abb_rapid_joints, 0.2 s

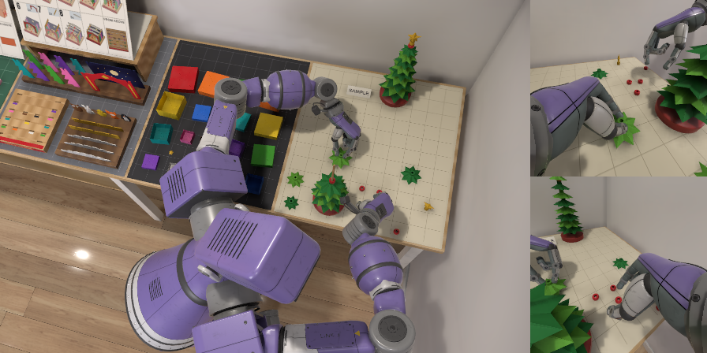R joints 124 18 -114 107 41 -45 117, 498 120 85, -8 45 -89, 99 16 -1, 22, tips 15 21 125, 15 73 125, 6 43 73, -10 40 66. L joints 73 67 -56 78 127 -62 -34, 481 304 37, -32 -48 -82, -83 56 0, 3, tips 15 -32 124, 16 -56 126, 7 -44 72, -10 -40 63. Torso joints 391. Base. Camera 191 -259 1437, 2 37 -93, 96 -25 -8
T_ROB_R: MoveAbsJ [124.2,17.7,-113.9,107.0,40.5,-44.9,116.7], vmax, fine, tool0;
T_ROB_R: g_MoveTo 22.2;
T_ROB_R: Set_thumb [15.3,20.9,124.7];
T_ROB_R: Set_index [15.2,72.8,125.2];
T_ROB_R: Set_middle [6.1,43.3,73.5];
T_ROB_R: Set_ring [-9.9,40.4,65.6];
T_ROB_L: MoveAbsJ [73.0,67.4,-56.1,78.0,126.5,-62.3,-34.1], vmax, fine, tool0;
T_ROB_L: g_MoveTo 2.6;
T_ROB_L: Set_thumb [15.1,-32.4,124.1];
T_ROB_L: Set_index [16.0,-56.3,125.5];
T_ROB_L: Set_middle [6.6,-43.8,71.6];
T_ROB_L: Set_ring [-9.8,-40.0,62.8];
Set_torso [391.2];
Set_base [0.0,0.0,0.0];

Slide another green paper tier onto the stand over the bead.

T_ROB_R: MoveAbsJ [118.9,15.0,-114.8,100.5,35.4,-45.4,119.9], vmax, fine, tool0;
T_ROB_R: g_MoveTo 21.7;
T_ROB_R: Set_thumb [15.3,21.4,123.8];
T_ROB_R: Set_index [15.1,72.5,125.1];
T_ROB_R: Set_middle [6.0,43.7,74.0];
T_ROB_R: Set_ring [-9.9,40.4,65.8];
T_ROB_L: MoveAbsJ [76.2,70.9,-55.3,83.6,126.1,-63.6,-28.2], vmax, fine, tool0;
T_ROB_L: g_MoveTo 0.0;
T_ROB_L: Set_thumb [16.1,-44.4,121.1];
T_ROB_L: Set_index [17.9,-44.7,121.2];
T_ROB_L: Set_middle [6.6,-43.8,69.2];
T_ROB_L: Set_ring [-9.9,-40.1,60.4];
Set_torso [390.4];
Set_base [-0.1,0.0,0.0];
